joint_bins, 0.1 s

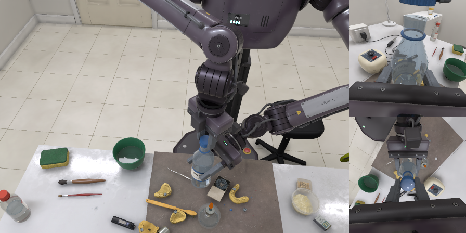R joints 122 25 -121 101 -69 25 -148, 484 -110 316, 0 -1 -100, 75 66 0, 30. L joints 60 30 -106 100 17 -21 -117, 495 -124 190, 55 -76 -34, -81 -59 0, 57. Torso joints 802. Camera 939 -147 913, -66 -6 -75, -10 100 0

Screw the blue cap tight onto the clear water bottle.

128 128 128 128 128 128 128 54 128 128 128 128 128 128 128 121 128
